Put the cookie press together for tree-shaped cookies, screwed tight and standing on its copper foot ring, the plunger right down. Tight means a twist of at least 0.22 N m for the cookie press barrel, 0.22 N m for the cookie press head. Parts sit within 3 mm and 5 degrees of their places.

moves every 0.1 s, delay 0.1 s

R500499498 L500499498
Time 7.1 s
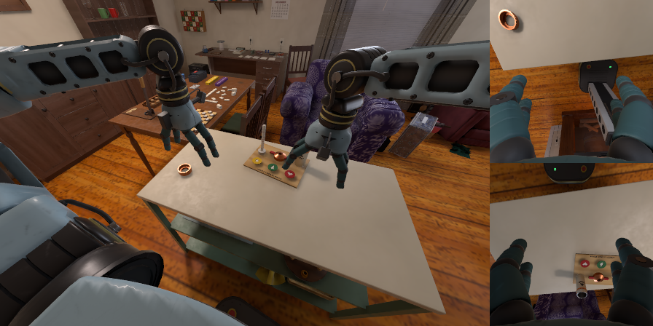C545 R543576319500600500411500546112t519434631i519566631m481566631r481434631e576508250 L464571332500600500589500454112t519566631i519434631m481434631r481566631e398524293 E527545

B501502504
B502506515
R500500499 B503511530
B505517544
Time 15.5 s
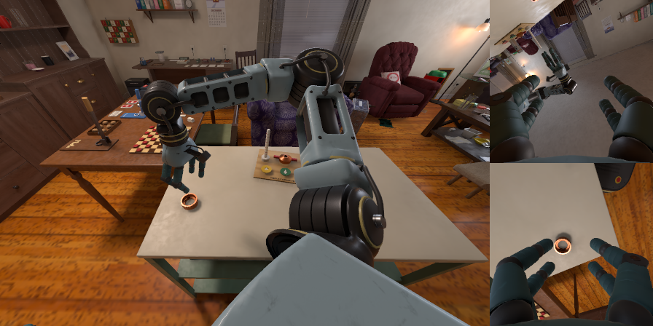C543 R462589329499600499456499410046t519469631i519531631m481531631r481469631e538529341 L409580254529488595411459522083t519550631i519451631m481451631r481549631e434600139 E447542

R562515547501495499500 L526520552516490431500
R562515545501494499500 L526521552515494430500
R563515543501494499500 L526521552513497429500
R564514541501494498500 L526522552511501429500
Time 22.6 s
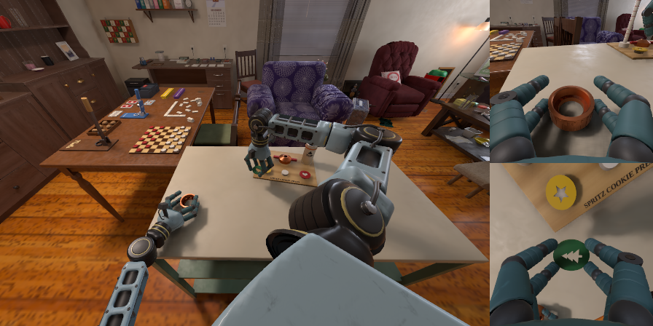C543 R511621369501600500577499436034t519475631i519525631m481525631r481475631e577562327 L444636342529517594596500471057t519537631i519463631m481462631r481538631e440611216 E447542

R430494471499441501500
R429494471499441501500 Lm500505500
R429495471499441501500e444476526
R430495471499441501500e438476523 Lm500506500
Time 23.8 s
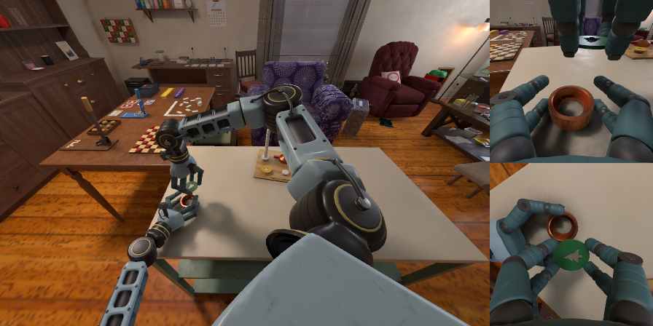C543 R448618344502600500540499592034t519475631i519525631m481525631r481475631e524545345 L444636343529517594596500471057t519537631i519463631m481462631r481538631e440611216 E447542

R491519496 Lm500506500r500493500
hold
Lm500507500
hold
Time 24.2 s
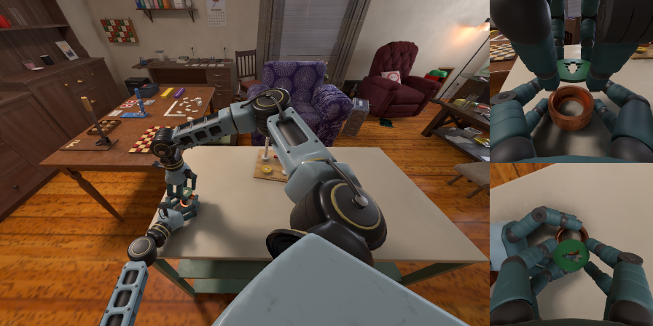C543 R444624343500600500529500596034t519475631i519525631m481525631r481475631e518547344 L444635342529517594596500471057t519537631i519463631m481462631r481537631e440611216 E447542

hold
Lm500507499
R500501499 Lr500493499
R500507499
R500514500 Lm500507499
R501520500 Lr500492499
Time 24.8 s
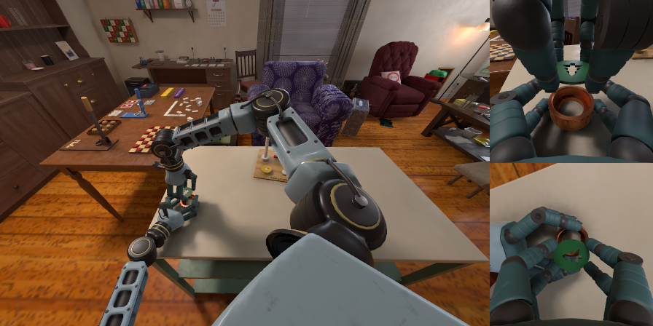C543 R444625343500600500529500596034t519475631i519525631m481525631r481475631e518547344 L444635342529517594596500471057t519537631i519463631m481463631r481538631e440611216 E447542

R501523499
R501521499
R500516499t500502500i500496499m500496499r500504499
R500510499t500501500i500499500m500499500r500501500 Lm500508499
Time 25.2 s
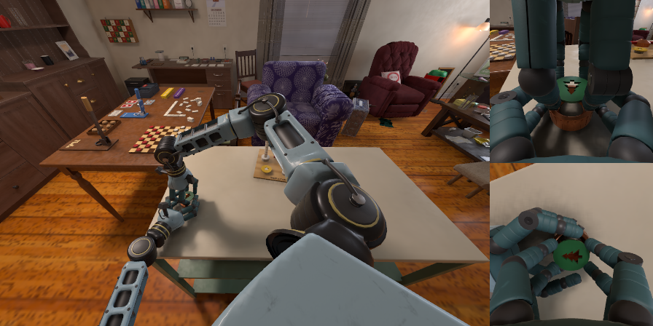C543 R444632343500600500529500596034t519475631i519525631m481525631r481475631e516550344 L444635342529517594596500471057t519537631i519463631m481462631r481537631e440611216 E447542

Rt500499500i500501500m500501500r500499500
Rt500497500i500503500m500503500r500497500
Ri500503500m500503500r500497500
R501500499
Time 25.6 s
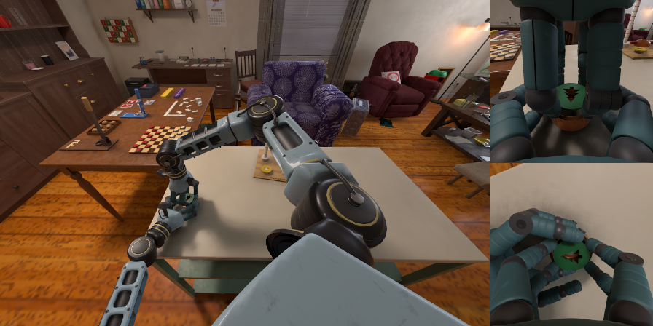C543 R444634343500600500529500596036t519474631i519527631m481527631r481474631e516551344 L444635343529517594596500471057t519537631i519463631m481462631r481537631e440611216 E447542

hold
Rr500497501
Rr500496501 Lm500509499
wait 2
Rr500496501 Lr500492499
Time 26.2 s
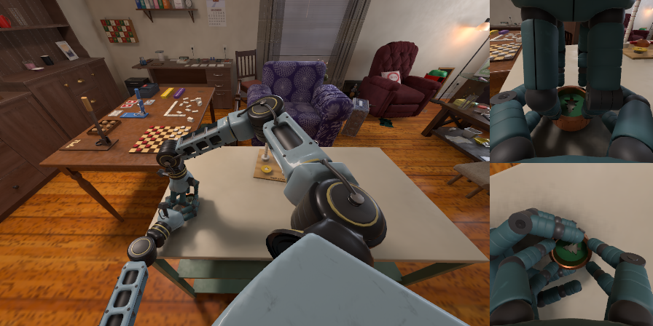C543 R444634343500600500529500596040t519472631i519528631m481529631r481473631e516551344 L444635342529517594596500471057t519537631i519463631m481463631r481538631e440611216 E447542

Rr500495501
hold
Rr500495500 Lm500509500
R500495498t500493500i500507500m500506500r500494500
R500484498 Lr500491499
R503470500m500506500r500497500
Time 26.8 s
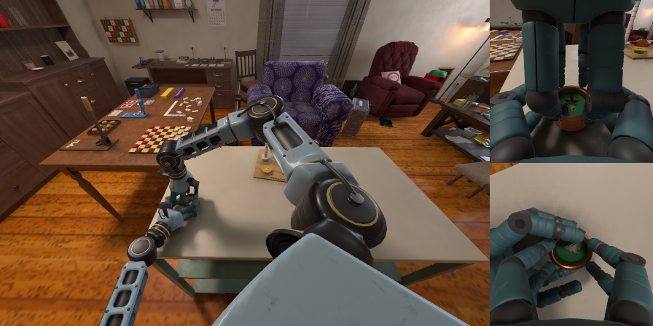C543 R444634343500600500529500596042t519471631i519529631m481529631r481468631e516551344 L444635342529517594596500471057t519537631i519463631m481463631r481538631e440611216 E447542

R509456503500501500500
R521453508500503500500 Lm500509499
R538461515500505500500e542485503
R554474521500507500500
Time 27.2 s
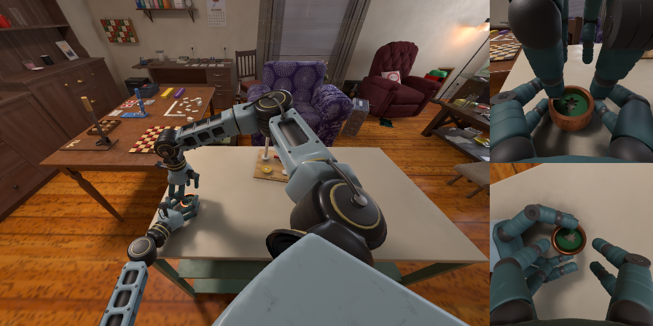C543 R447623344500600500530500595053t519465631i519535631m481535631r481465632e521547344 L444635342529517594596500471057t519537631i519463631m481463631r481537631e440611216 E447542

R564484525500509499500
R568488527500510499500
R568489528500510499500
R569489528500510499500
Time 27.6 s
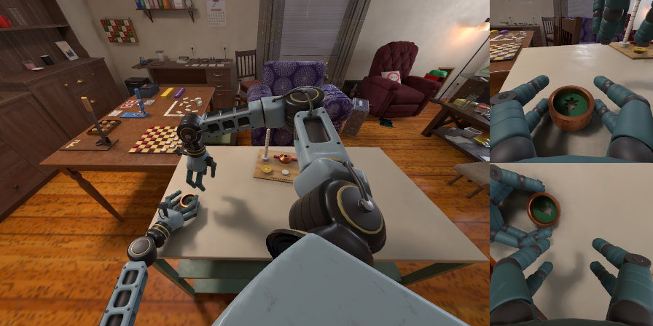C543 R464616352499600500538500593054t519465631i519535631m481535631r481465632e539546345 L444635342529517594596500471057t519537631i519463631m481463631r481537631e440611216 E447542

R569490528500510499500 Lr500490499
R570490528500510499500
R570490528500510499500
R570490528500509499500
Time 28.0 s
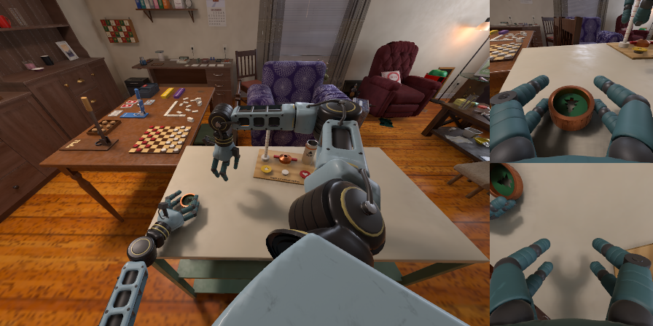C543 R485613361499600500548500588054t519465631i519535631m481535631r481465632e559552340 L444635342529517594596500471057t519537631i519463631m481463631r481537631e440611216 E447542

R569490528500509499500
R570490528500510499500 Lm500509498
R570490529500510498500e529519475
R570489529500510498500e523517478
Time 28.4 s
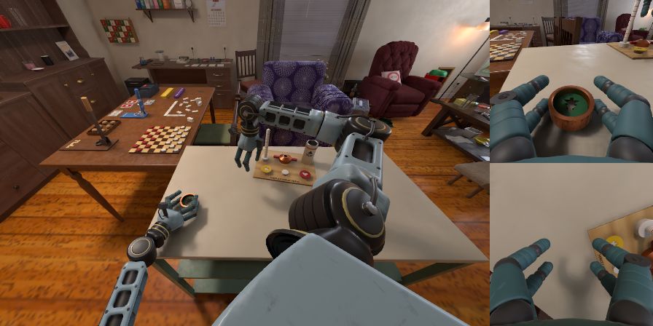C543 R506610370499600500556501583054t519465631i519535631m481535631r481465632e573559331 L444635342529517594596500471057t519537631i519463631m481463631r481537631e440611216 E447542

R570489529500510498500e519514480
R570490528500510499500e515512483
R570490528500510499500e512508486 Lm500509499
R570490528501510499500e508507490
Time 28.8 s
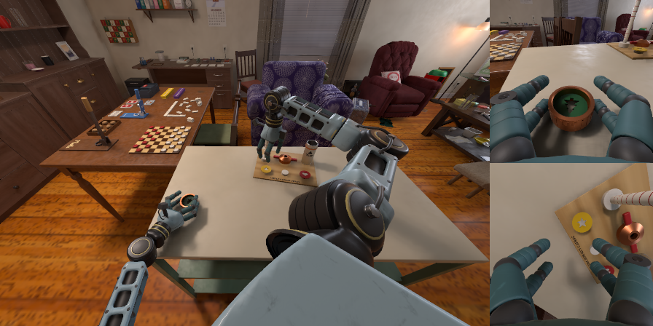C543 R528607380499600500565501576054t519465631i519535631m481535631r481465632e580564324 L444636342529517594596500471057t519537631i519463631m481463630r481537631e440611216 E447542

R570489528501510499500
R570489528501510499500 Lm500509500
R570489528500510499500 Lr500489499
R569489528500509498500 Lm500510500
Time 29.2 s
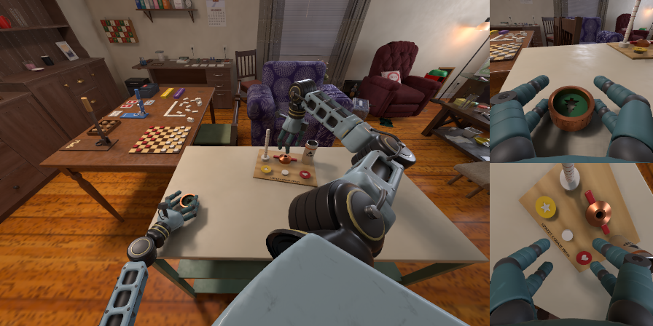C543 R549603389499600500572501569054t519465631i519535631m481535631r481465632e582566322 L443636342529517594596500471057t519537631i519463631m481463631r481537631e440611216 E447542

R568489527501509498500e492490511
R562490525501508498500e488490515
R552492520501507499500
R538494514501505499500
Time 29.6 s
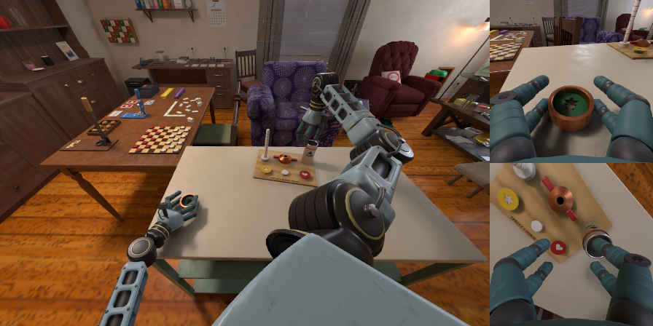C543 R570600398499600500579501561054t519465631i519535631m481535631r481465632e580563324 L443636342529517594596500471057t519537631i519463631m481463631r481537631e440611216 E447542

hold
R511498503
hold
R502499499500501499500
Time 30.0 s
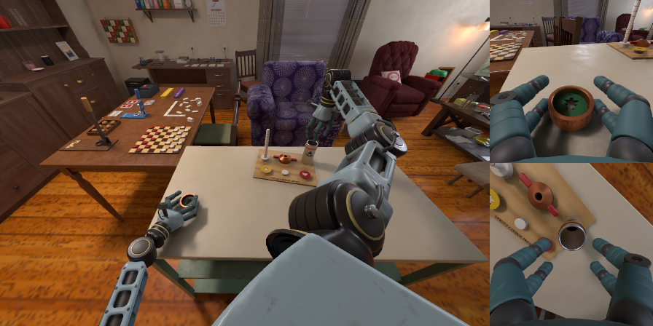C543 R580599402499600500581501558054t519465631i519535631m481535631r481465632e578561327 L443636342529517594596500471057t519537631i519463631m481463631r481537631e440611216 E447542

hold
hold
Lm500511499
R499502499
R497511501
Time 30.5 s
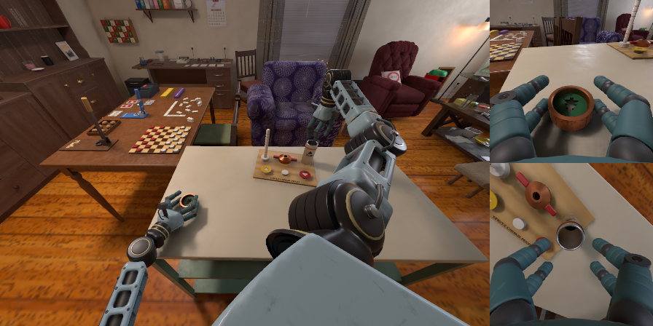C543 R580599402500600500582500557054t519465631i519535631m481535631r481465632e578561327 L443636342529517594596500471057t519537631i519463631m481463631r481537631e440611216 E447542

R495520503
R496528502
R497531501501500500500 Lr500490500
R499533500
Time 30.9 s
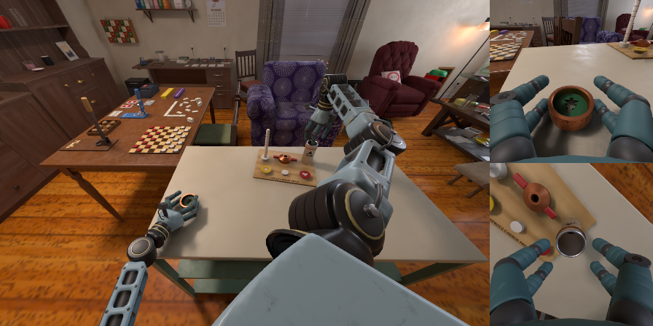C543 R579604403500600500582500557054t519465631i519535631m481535631r481465632e577561327 L443636342529517594596500471057t519537631i519463631m481463631r481537631e440611216 E447542

R500531499t500505500i500495500m500495500r500505500
R500526498 Lr500489499
R500519498t500505500i500495500m500495500r500505500
R500511498i500496500m500496500r500504499
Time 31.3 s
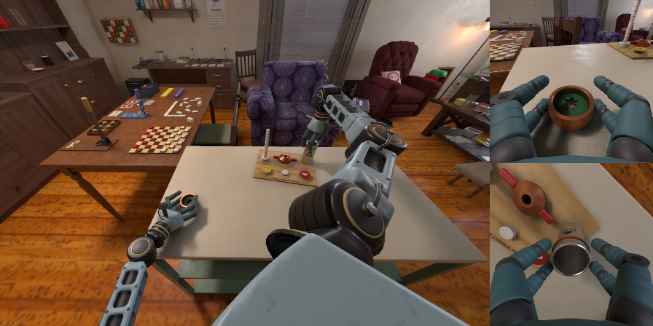C543 R579615404501600500582499557048t519468631i519532631m481532631r481468632e578562326 L443636342529517594596500471057t519537631i519463631m481463631r481537632e440611216 E447542

Rt500509498i500487497m500487497r500514497
Rt500502500i500496499m500496499r500505499
Rt500508498i500488497m500488497r500513497
Rt500515496i500477492m500477492r500524492 Lr500489498
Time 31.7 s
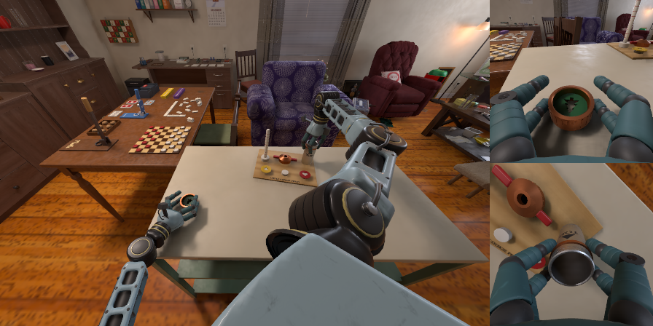C543 R579618403500600500582500557036t519474630i519526630m481526630r481474630e578562326 L443636342529517594596500471057t519537631i519463631m481463631r481537632e440611216 E447542

Rt500524491i500464484m500464484r500536483
hold
Lm500511498
Ri500467485m500468485r500534484
Rt499520493r500533484
Ri500468485
Lm500512499
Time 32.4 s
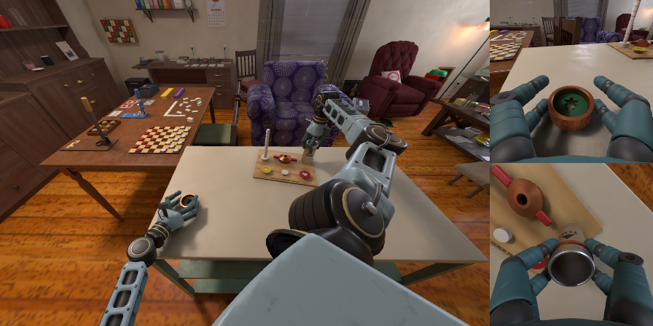C543 R579618403500600500582500557031t519477630i519524630m481523630r481476630e578562326 L443636342529517594596500471057t519537631i519463631m481463631r481537631e440611216 E447542

Rt499519493m500469486r500533485
hold
R500494498
R500483498
R495471496500497500500e499499501
R483460491500492500500e501502499
R469457484500484500500
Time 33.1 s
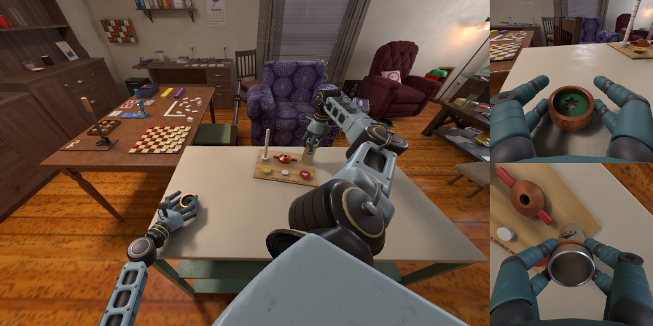C543 R578614403500600500582500558031t519477629i519524630m481523630r481477630e578562326 L443636342529517594596500471057t519537631i519463631m481463631r481537631e440611216 E447542

R454466477500477500500i500469486m500470486r500531485
R443477472500471500500
R436488469499467500500
R433493467499465500500e502504497
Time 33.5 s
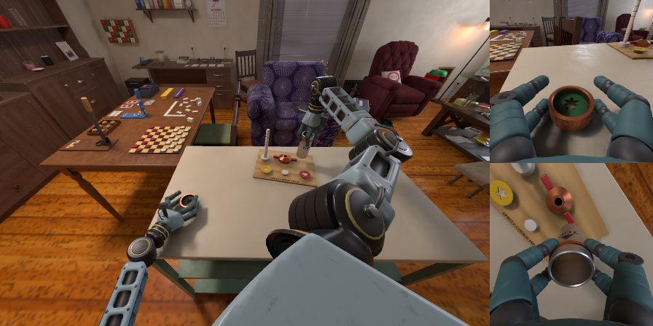C543 R566603398500600501568499573031t520477629i519524630m481523630r481477630e581564324 L443636342529517594596500471057t519537631i519463631m481463631r481537631e440611216 E447542

R432495466499465500500
R432496466499465501500
R432496466499465501500 Lm500511500
R431496466499465501500 Lr500488499
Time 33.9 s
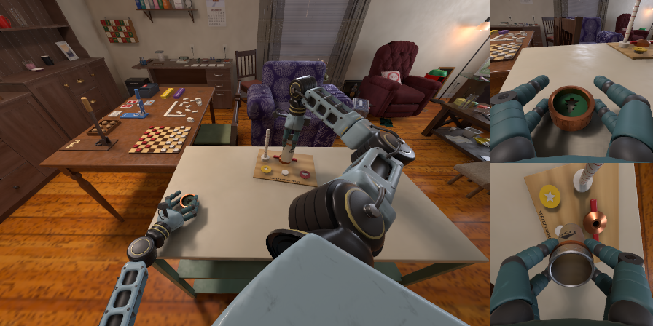C543 R545601389501600501536498593031t520477629i519524630m481523630r481477630e581564323 L443636342529517594596500471057t519537631i519463631m481463631r481537631e440611216 E447542

R431496466499465501500
R431496466499465500500
R431496466499465500500
R431496466499464500500 Lm500512499
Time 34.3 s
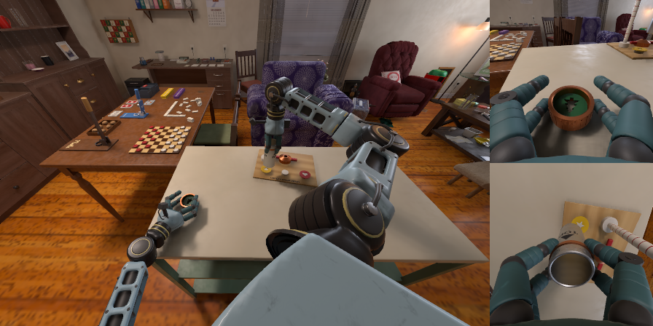C543 R524600379501600501500499600031t520477629i519524630m481523630r481477630e578561327 L444636342529517594596500471057t519537631i519463631m481463632r481537631e440611216 E447542

R431496466498464501500
R431496466498465501500 Lm500512498
R432496466499465501500t499518494i501470487m501471487r501531486
R431496466499465501500e456478522
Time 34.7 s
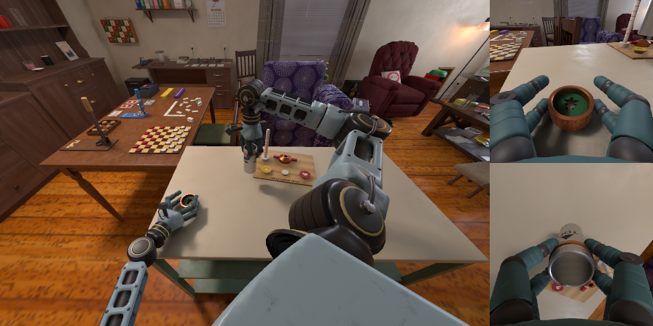C543 R503599369501600500462500593031t520477629i519524630m481523630r481477630e569556334 L444636342529517594596500471057t519537631i519463631m481463632r481537631e440611216 E447542

R431496466499465501500e452476521
R432496467500465501500i501470487m501471487r501531486e446476519
R432495467500465501500i501470487m501471487r501531486e444475515
R432496466500465501500i501470487m501471487r501531486
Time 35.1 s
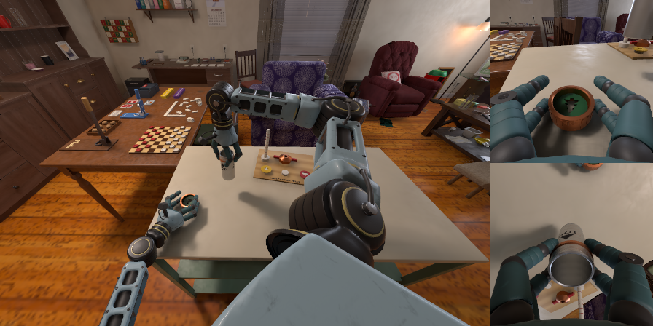C543 R481598360501600500431500572031t520477629i519524630m481523630r481477630e555549341 L444636342529517594596500471057t519537631i519463631m481463631r481537631e440611216 E447542

R432496466499465500500i501470487m501471487r501531486
R432497467499465500500
R434499467499466501500
R442505471500470501500i501470487m501471487r501530486
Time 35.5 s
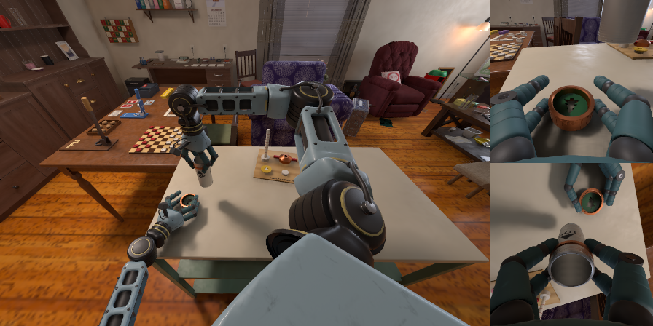C543 R460597350501600500409501542031t520477629i519524630m481523630r481477630e536542344 L444636342529517594596500471057t519537631i519463631m481463631r481537631e440611216 E447542

R459513478500478501500i501470487m501471487r501530486 Lr500488498
R476518486500487501500i501470487m501471487r501530486
R489515493i501470487m501471487r501531486
Ri501470487m501471487r501531486
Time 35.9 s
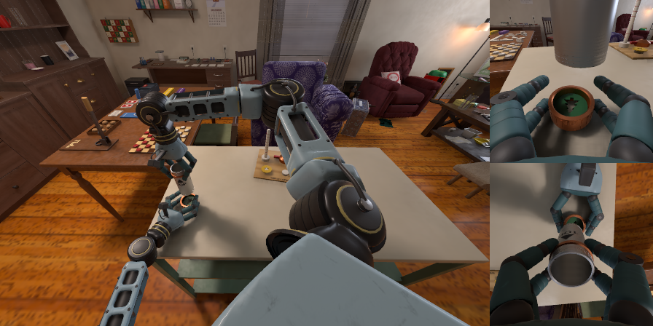C543 R446600343501600500401501516031t520477629i519524630m481523630r481477630e522541344 L444636343529517594596500471057t519537631i519463631m481463631r481537631e441611216 E447542

Ri501470487m501471487r501531486
Ri501470487m501471487r501531486
Ri502470487m502471487r502531486 Lr500488499
Ri502470487m502471487r502531486
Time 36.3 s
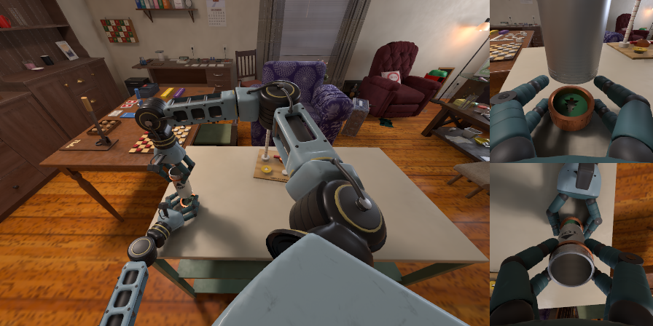C543 R444602343500600500401500514031t520477629i519524630m481523630r481477630e521542344 L444636342529517594596500471057t519537631i519463631m481463631r481537631e440611216 E447542

R500502498500498501500i502470487m502471487r502531486
R500509500500493501500i502470487m502471487r502531486
R500517500500490501500i502470487m502471487r502531486 Lm500511498
R500525500i502470487m502471487r502531486
R500528500500495500500i502470487m502471487r502531486 Lt500498500i500503500m500507499r500493500
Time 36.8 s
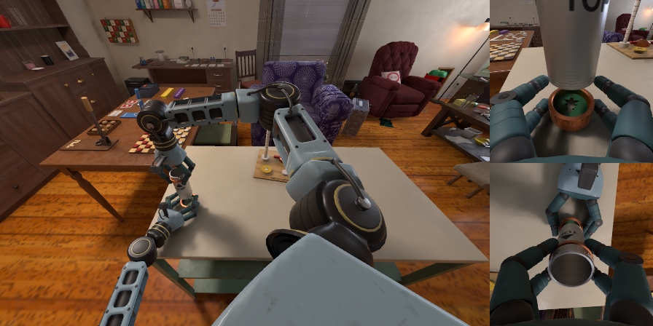C543 R444605343500600500400500509031t520477629i519524630m481523630r481477630e521543344 L444636342529517594596500471057t519537631i519463631m481463631r481537631e440611216 E447542

R500525499i502470487m502471487r502531486e495505500 Lt500496500i500506500
R501520498i502470487m502471487r502531486e496504500 Lm500506500r500494500
R501514498i502470487m502471487r502531486 Lt500499500i500499500m500502500r500497500
R501509497i502470487m502471487r502531486 Lt500501500i500498500m500503500r500496500
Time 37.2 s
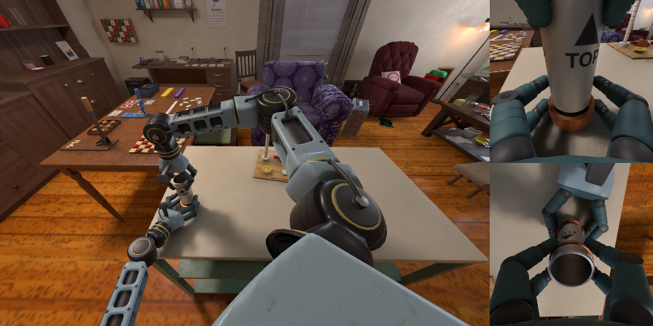C543 R444613343500600499400500504031t520477629i519524630m481523630r481477630e520546344 L444636342529517594596500471050t519534631i519467631m481463631r481538631e440611216 E447542

Ri502470487m502471487r502531486 Lt500502500
Ri502470487m502471487r502531486 Lm500504500r500495500
Ri502470487m502471487r502531486 Lm500505500
Ri502470487m502471487r502531486 Lr500494500
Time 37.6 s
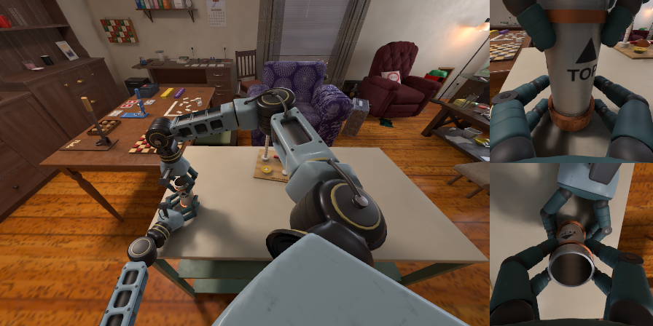C543 R444616343500600500400500504031t520477629i519524630m481523630r481477630e520546344 L444636342529517594596500471053t519535631i519466631m481462631r481538631e440611216 E447542

Ri502470487m502471487r502531486 Lm500506500
Ri502470487m502471487r502531486 Lr500493499
R501500498500502500500i502470487m502471487r502531486 Lm500507500
R501500498500515500500i502470487m502471487r502531486 Lr500492499
R501500498500531500500t498517494i502470487m502471487r502531486 Lm500508500
R500500499500550500500i502470487m502471487r502531486 Lr500491499
R500500499500563500500i502470487m502471487r502531486 Lm500509500
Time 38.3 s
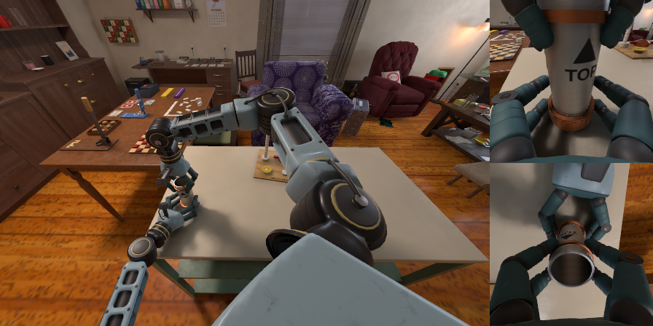C543 R444616343500600500401500517031t520477629i519524630m481523630r481477630e520546344 L444636342529517594596500471053t519535631i519466631m481462631r481537631e440611216 E447542

R500500499500571500500t499518494i502470486m502471487r502531485e498496499
R501500498499575500500i502469486m502470487r502531485 Lm500510499r500490499
R501500498499576501500i502469486m502470487r502531485 Lr500490500
R500500498500577501500i502469486m502470487r502531485 Lm500511499
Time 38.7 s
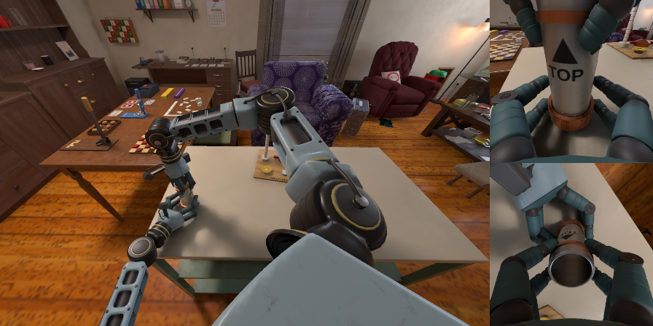C543 R444616343500600500436500577031t519477630i519524630m481523630r481477630e519546344 L444636342529517594596500471053t519535631i519466631m481462632r481537631e440611216 E447542

R500500498500577500500i503469486m503470487r502531485
R500500498500577500500i503469486m503470487r502531485e497497499 Lm500512498r500489499
R500500499499577500500i503470486m503470487r503531485 Lr500488499
R500500499500577500500i503470486m503470487r503531485
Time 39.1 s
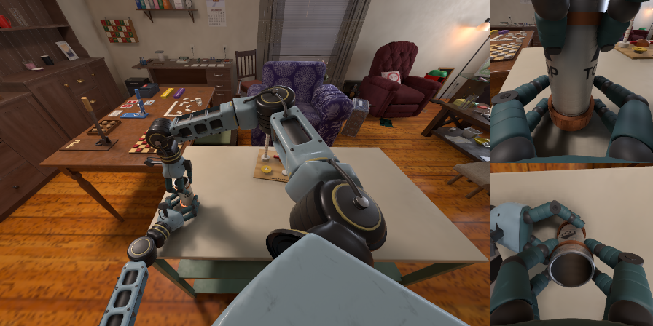C543 R444616343500600500514500599031t519477630i519524630m481523630r481477630e519545344 L444636342529517594596500471053t519535631i519466631m481463632r481537631e440611216 E447542

R500500499500577500500i503470486m503471487r503531485e498497499 Lm500513498
R501500499500577500500i503470486m503471487r503531485 Lr500487499
R501500499500577501500i503470486m503471487r503531485 Lm500514498
R500500499500577501500i503470486m503470487r503531485e498496499 Lr500487498
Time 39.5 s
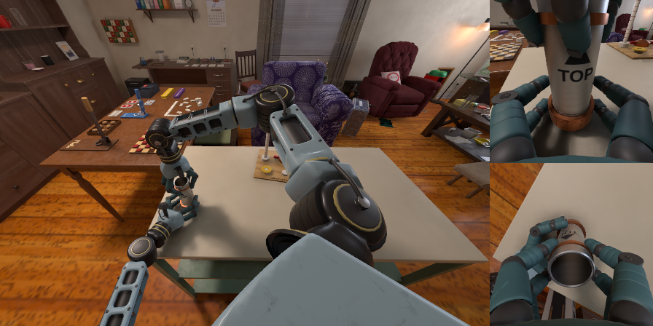C543 R444616343500600500583500556031t519477630i519524630m481523630r481477630e519544344 L444636343529517594596500471053t519535631i519466631m481463631r481537631e440611216 E447542

R500500499500577500500i503470486m503470487r503531485 Lr500486498
R500500498500577500500i503470486m503470487r503531485 Lm500515498
R500500498500577500500i503470486m503471487r503531485e497494498 Lr500486498
R501500498500577500500i503470486m503471487r503531485 Lm500516497
